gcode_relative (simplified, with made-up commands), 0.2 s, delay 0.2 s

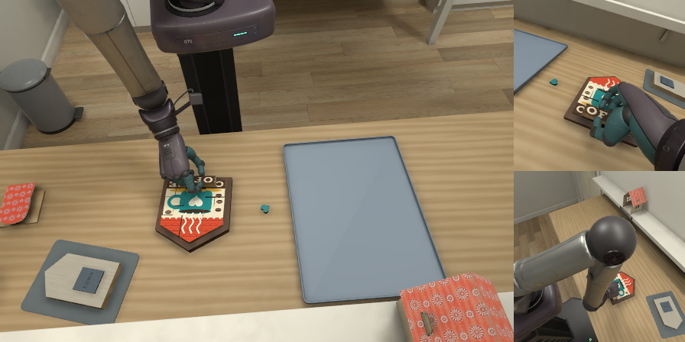R 385 -63 36, 11 40 -91, 98 -21 2, 10, tips 18 29 107, 18 63 109, 6 45 63, -10 43 56, -22 42 51. Base. Camera 856 9 750, -55 7 -83, 19 98 -4

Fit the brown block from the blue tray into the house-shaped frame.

G91 G1 X0.0 Y-0.1 Z-4.8 A0.0 B0.0 C0.0 S0.0
